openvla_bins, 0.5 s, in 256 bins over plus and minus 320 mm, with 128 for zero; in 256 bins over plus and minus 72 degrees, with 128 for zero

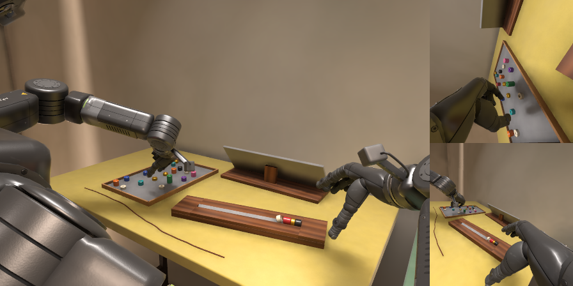R 212 118 588, -45 69 57, 12 -58 80, 96, tips 15 -12 123, 21 106 124, 4 106 125, -13 107 122, -28 104 102. L -180 86 962, -58 65 49, -45 24 -86, 22, tips 15 -22 124, 15 -73 126, 6 -44 74, -10 -41 66, -21 -39 59. Base. Camera 407, 0 -96 -27

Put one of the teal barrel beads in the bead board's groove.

128 128 128 128 128 128 255 128 128 128 128 128 128 128 128 128 128 128 128 128 128 128 112 134 141 135 124 142 57 128 128 128 128 128 128 128 128 128 128 128 128 128 128 128 128 128 128
